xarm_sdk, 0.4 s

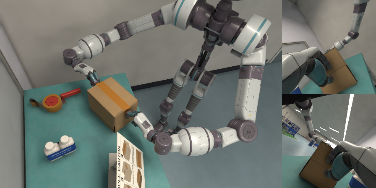R 570 -425 120, 11 67 -73, 9 73 68, 24, tips 21 36 153, 30 80 154, 6 80 154. L 608 -102 116, -10 -67 -74, 10 73 -67, 24, tips 21 -36 153, 29 -80 155, 6 -81 155. Base. Camera 1120 206 1137, -54 -29 -79, -60 79 11
right.set_servo_cartesian([569.8, -424.9, 119.6, 137.2, 1.3, 172.1])
right.set_gripper_position(171)
right.move_thumb(21.4, 35.8, 153.4)
right.move_index(30.2, 79.9, 154.2)
right.move_middle(6.0, 80.3, 154.4)
left.set_servo_cartesian([608.4, -101.9, 115.9, -137.7, -0.4, 172.0])
left.set_gripper_position(170)
left.move_thumb(21.3, -35.9, 153.4)
left.move_index(29.5, -79.8, 154.6)
left.move_middle(5.7, -80.6, 154.7)
base.move(0.0, 0.0, 0.0)

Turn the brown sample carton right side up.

right.set_servo_cartesian([570.2, -412.5, 118.5, 137.4, 1.2, 172.1])
right.set_gripper_position(172)
right.move_thumb(21.1, 35.4, 153.6)
right.move_index(30.3, 80.0, 154.2)
right.move_middle(5.7, 81.9, 155.0)
left.set_servo_cartesian([606.4, -113.0, 114.5, -137.9, -0.4, 172.0])
left.set_gripper_position(173)
left.move_thumb(21.3, -35.6, 153.4)
left.move_index(29.5, -79.7, 154.6)
left.move_middle(5.7, -80.8, 154.8)
base.move(-0.1, 0.0, 0.0)
